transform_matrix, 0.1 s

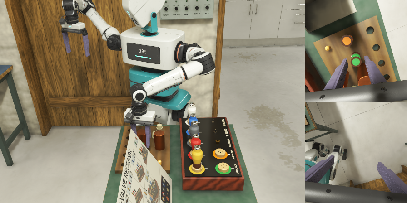R 254 -359 1146, 0 0 -100, 0 -100 0, 128. L 521 201 886, 0 0 -100, 23 -97 0, 50. Base. Camera 1426 815 1724, -74 -45 -50, -49 87 -5
right matrix: 1.000 0.001 0.000 0.254 0.001 -1.000 0.000 -0.359 0.000 0.000 -1.000 1.146; gripper: 0.128
left matrix: 0.974 0.228 0.001 0.521 0.228 -0.974 -0.003 0.201 0.000 0.003 -1.000 0.886; gripper: 0.050
base: 0.000 0.000 0.000

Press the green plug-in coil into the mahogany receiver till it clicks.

left matrix: 0.973 0.229 0.001 0.520 0.229 -0.973 -0.002 0.201 0.000 0.002 -1.000 0.871
